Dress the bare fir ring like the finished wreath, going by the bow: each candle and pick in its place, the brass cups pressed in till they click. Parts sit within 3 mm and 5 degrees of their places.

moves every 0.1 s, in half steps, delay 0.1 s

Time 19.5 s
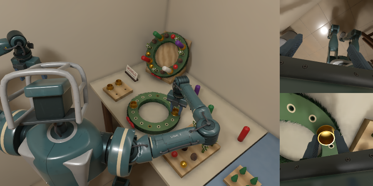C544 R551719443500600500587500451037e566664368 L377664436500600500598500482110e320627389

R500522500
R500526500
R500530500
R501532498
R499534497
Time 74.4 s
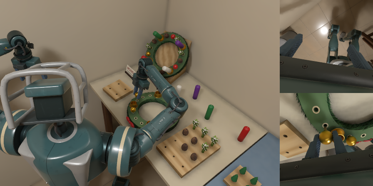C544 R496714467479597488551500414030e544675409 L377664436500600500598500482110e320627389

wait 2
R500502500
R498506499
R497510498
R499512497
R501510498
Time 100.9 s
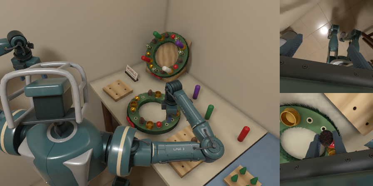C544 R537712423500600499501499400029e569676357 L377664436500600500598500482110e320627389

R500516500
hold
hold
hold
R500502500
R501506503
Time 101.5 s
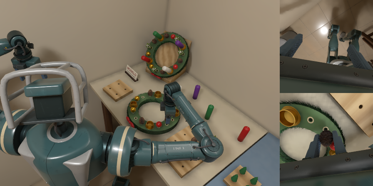C544 R537714423500600500501500400029e569676357 L377664436500600500598500482110e320627389

R501510503
R501510503
R500510500
R500510500
R500510500
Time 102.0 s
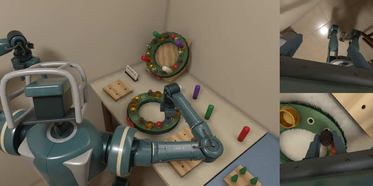C544 R537717424500600500501500400029e569676357 L377664436500600500598500482110e320627389

R500510500
R500508500
R500508500
R500510500
R500510500
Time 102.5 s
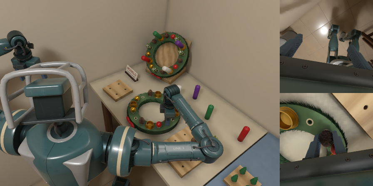C544 R537720424500600500501500400029e569677356 L377664436500600500598500482110e320627389

R500508500
hold
hold
hold
R500500500500500500509
hold
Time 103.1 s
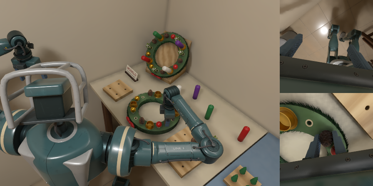C544 R537721424500600500501500400030e569677356 L377664436500600500598500482110e320627389

hold
hold
R500494500
R500482500
R500466500
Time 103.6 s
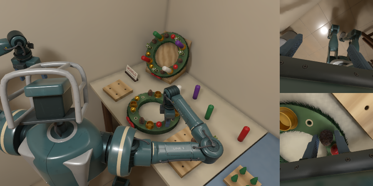C544 R537719424500600500501500400038e569677356 L377664436500600500598500482110e320627389

R500452500
R506446494500502500500
R520452484500504500500
R538462467500508500500
R556472453500512500500
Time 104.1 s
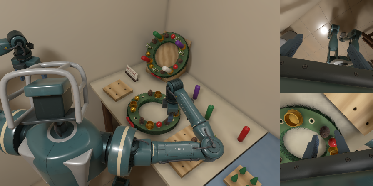C544 R542707420500600500498500400038e569674353 L377664436500600500598500482110e320627389

R567480443500516500508
R570486438500518500500
R570490438500518500500
R569494440500518500500e487494430
R563502445498516499500
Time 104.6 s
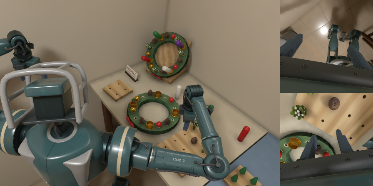C544 R561703404500600501482500402046e567671332 L377664436500600500598500482110e320627389

R553510453498512499500
R538518467500508500500
R521522482500504500500
R509518494
hold
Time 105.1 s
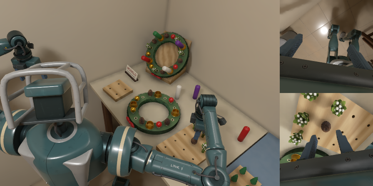C544 R570707397500600500476500403046e564670324 L377664436500600500598500482110e320627389

R500502500
hold
hold
R500522500
R499544502
R502558501
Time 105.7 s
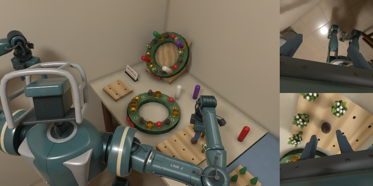C544 R570710397500600500476500403046e563670323 L377664436500600500598500482110e320627389

R500564500
R500548500
R500526500
R500510500
hold
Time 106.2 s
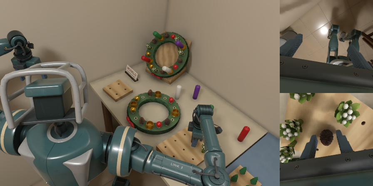C544 R570722397500600500476500403046e563669322 L377664436500600500598500482110e320627389

hold
R500498500500502500481
hold
hold
hold
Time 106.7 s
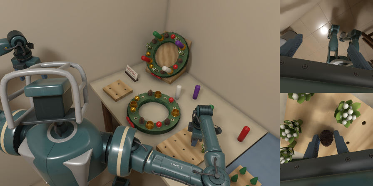C544 R569722397500600500475500403029e563669322 L377664436500600500598500482110e320627389

hold
hold
R500492500
R500480500
R500464500
R498454503
